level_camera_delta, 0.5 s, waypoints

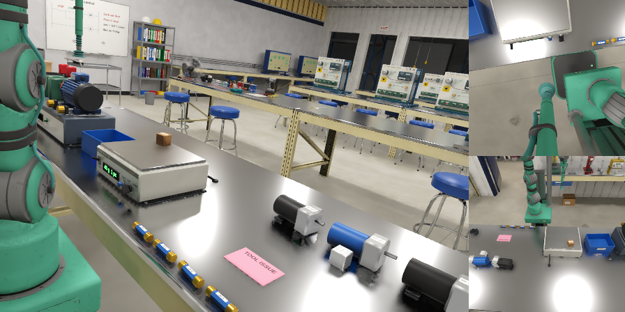R -399 60 923, 0 100 0, 69 0 -73, 40. Camera 459, 4 28 96, 99 -13 0

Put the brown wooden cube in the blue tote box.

R594580647
